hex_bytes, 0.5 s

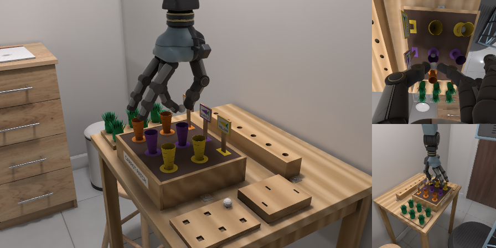R -12 294 767, 0 100 0, -87 0 -50, 14, tips 0 -20 176, 30 111 167, 0 17 178, -30 111 167. Camera 472, 0 42 91, 100 0 0

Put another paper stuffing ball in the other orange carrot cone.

4857F788F800800800FFF800800800800800800800800800800800800
